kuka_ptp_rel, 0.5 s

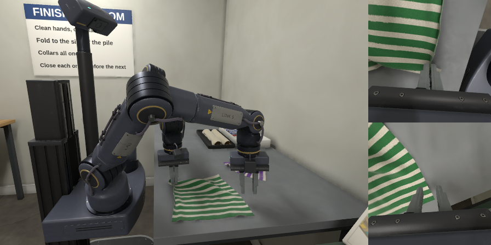R joints 31 32 42 86 -46 72 -50, 520 -291 56, 8 -3 -100, 94 -33 9, 25. L joints -48 45 15 97 -27 59 -12, 296 -144 20, 5 1 -100, -100 0 -5, 2. Torso joints 369. Base. Camera 228 -818 401, 15 96 -22, 99 -15 1

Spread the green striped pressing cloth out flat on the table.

R: PTP_REL {A1 -10.16, A2 1.64, A3 2.23, A4 5.78, A5 -1.15, A6 -0.13, A7 0.59}
L: PTP_REL {A1 -0.03, A2 0.04, A3 0.00, A4 -0.07, A5 0.01, A6 0.05, A7 0.00}
L: GRIP(3.4)
